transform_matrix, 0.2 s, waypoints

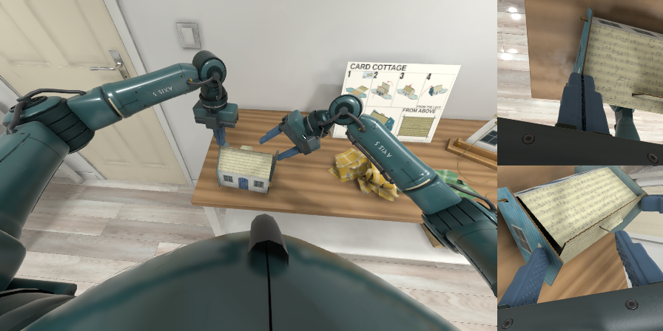R 485 -35 165, 10 69 -72, 10 71 70, 70. L 512 125 160, 0 0 -100, -14 -99 0, 1. Base. Head 4 49. Camera 107 6 525, 65 5 -76, 8 -100 0
right matrix: -0.990 0.100 0.101 0.485 0.142 0.708 0.692 -0.035 -0.002 0.699 -0.715 0.165; gripper: 0.070
left matrix: 0.990 -0.140 0.001 0.512 -0.140 -0.990 -0.004 0.125 0.001 0.003 -1.000 0.160; gripper: 0.001
base: 0.000 0.000 0.000
head: 0.078 0.864

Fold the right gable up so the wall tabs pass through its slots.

right matrix: -0.990 0.100 0.103 0.487 0.143 0.708 0.691 -0.026 -0.004 0.699 -0.715 0.166
left matrix: 0.990 -0.140 0.002 0.512 -0.140 -0.990 -0.006 0.125 0.003 0.005 -1.000 0.160; gripper: 0.000
